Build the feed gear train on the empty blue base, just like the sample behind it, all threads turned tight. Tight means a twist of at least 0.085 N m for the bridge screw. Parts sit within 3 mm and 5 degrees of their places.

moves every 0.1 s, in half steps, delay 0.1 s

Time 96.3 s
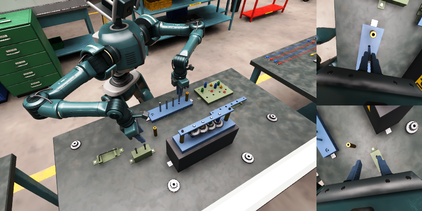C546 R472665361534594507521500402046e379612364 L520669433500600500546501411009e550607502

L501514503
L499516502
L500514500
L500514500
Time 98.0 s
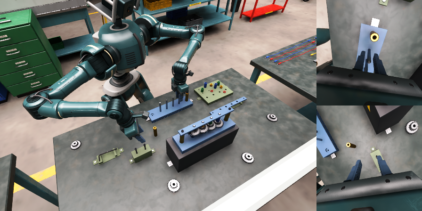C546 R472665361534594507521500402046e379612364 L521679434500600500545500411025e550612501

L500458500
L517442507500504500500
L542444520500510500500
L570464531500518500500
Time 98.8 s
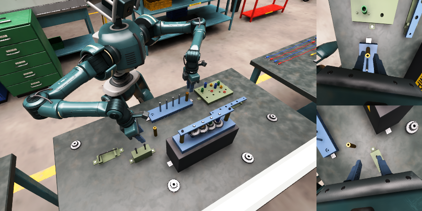C546 R472665361534594507521500402046e379612364 L542668443500600500528500404025e554608518

L597522544500530500500
L597524544500528500500
L597526544502526501500
L588534541500524500500
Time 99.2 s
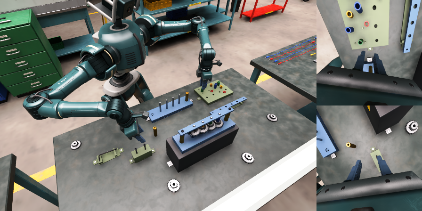C546 R472665361534594507521500402046e379612364 L562673452500600500508500400025e555610527

L571546533500520500500
L548550522500514500500
L522542509
L506530502
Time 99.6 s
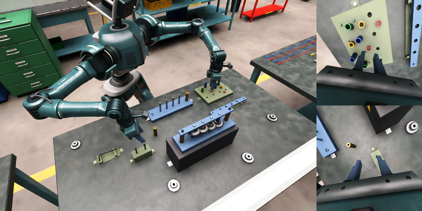C546 R472665361534594507521500402046e379612364 L575681458499600500496500400025e555614530

L498518499
L499508497
hold
hold
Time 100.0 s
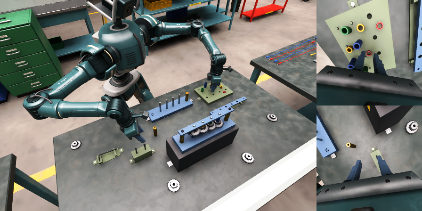C546 R472665361534594507521500402046e379612364 L576685458500600500495500400025e555616529

hold
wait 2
L499508502
L501518503
L501518503
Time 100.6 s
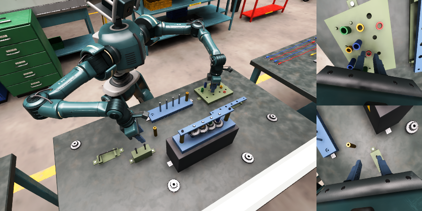C546 R472665361534594507521500402046e379612364 L576686459500600500495500400025e555616529

hold
L500502500
L500502500500500500475
hold
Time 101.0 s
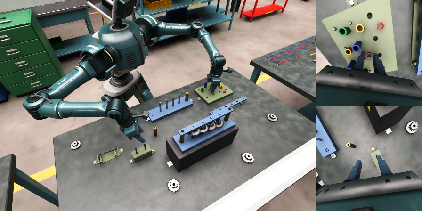C546 R472665361534594507521500402046e379612364 L576688459500600500495500400021e555618529

hold
hold
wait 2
L493474496
L480448491500496500500
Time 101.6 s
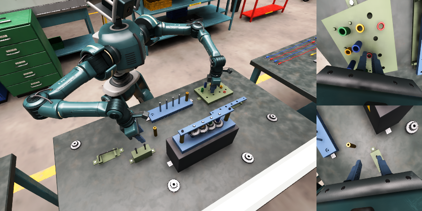C546 R472665361534594507521500402046e379612364 L576688459500600500495500400016e555618529

L450440478501488498500
Re499500502 L423450465501478498500e500470481
L407456457500474500500e499470470
L403460456500472500500
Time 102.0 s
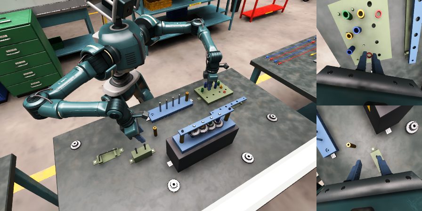C546 R472665361534594507521500402046e379612364 L564676453501600500506500400016e555611526

L403464456500472500500
L401466454500472500500
L401470454500472500500
L401472454498472499500
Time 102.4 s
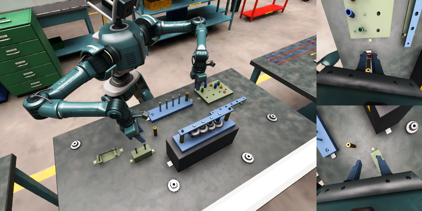C546 R472665361534594507521500402046e379613364 L543669444501600500526500403016e554607516

L405474457497474501500
L412480461499476502500
L438494472500482500500
L464508482500490500500
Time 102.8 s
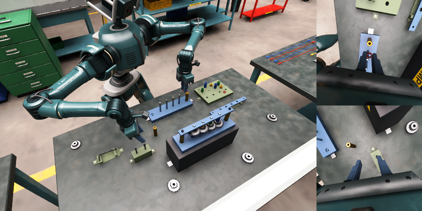C546 R472665361534594507521500402046e379613364 L523664435500600500543500410016e550605504

L485514493
L496512499
hold
hold
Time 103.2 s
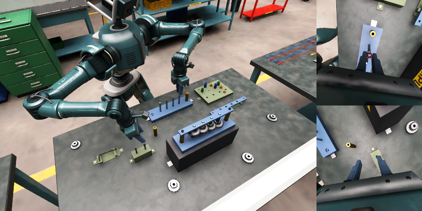C546 R472665361534594507521500402046e379613364 L520666433500600500545500411016e550606502

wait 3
L500508500
L500514500
L499514502
L500510500
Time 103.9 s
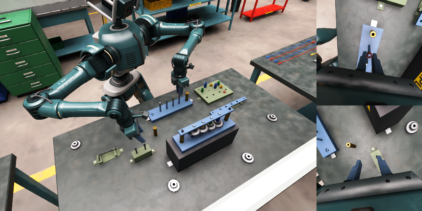C546 R472665361534594507521500402046e379613364 L520668433500600500545500411016e550607502

L500510500
L500514500
L500528500
L500542500
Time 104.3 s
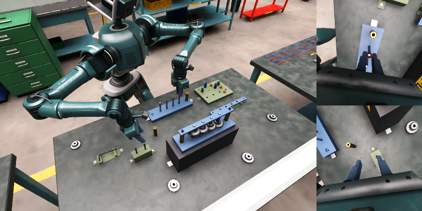C546 R472665361534594507521500402046e379613364 L520670433500600500545500411016e550608502

L500556500
L500558500e497526495
L499554502e499522497
L500544500e499518497
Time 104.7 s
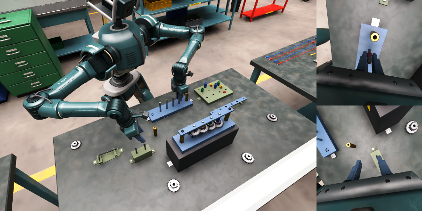C546 R472665361534594507521500402046e379612364 L521682434500600500545500411016e550614501

L500530500
L498518499
hold
hold
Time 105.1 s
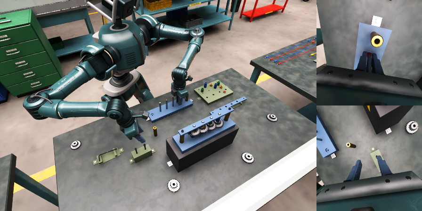C546 R472665361534594507521500402046e379613364 L521688433500600500546500411016e550616500

hold
L500502500500500500510
hold
L500502500
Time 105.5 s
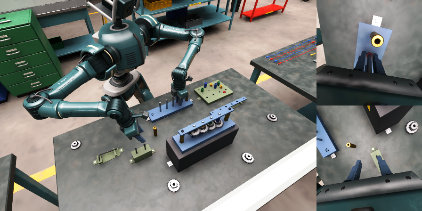C546 R472665361534594507521500402046e379613364 L520688434500600500546500411026e550616500

hold
L500486500
L500460500
L503428499
L502406501
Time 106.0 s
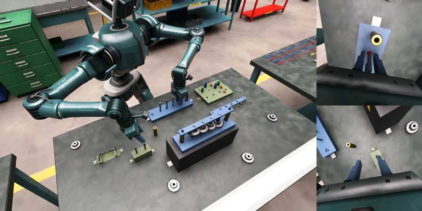C546 R472665361534594507521500402046e379613364 L520683434500600500546500411026e550612501

L520412511500494500500
L551438531500486500500
L580470547500480500500
L592492555500478500500
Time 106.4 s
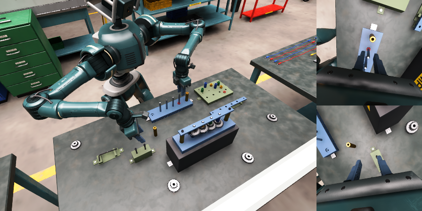C546 R472665361534594507521500402046e379613364 L527667438500600500551500414026e553605511

L594504555502476501500
L594512555502476501500
L595516556500476500500
L594516555500476500500
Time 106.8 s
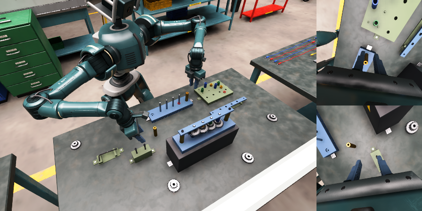C546 R472665361534594507521500402046e379613364 L545667448500600500563500423026e555607522

L594516555500474500500e501502551
L594516553501474498500
L594516553501476498500
L594520555500478500500
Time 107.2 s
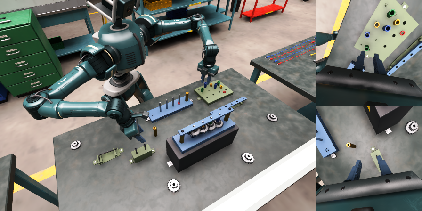C546 R472665361534594507521500402046e379612364 L565671460500600500577500436026e555608534

L590522552500478500500
L583524548501478498500
L567524539501482498500
L541526524500490500500
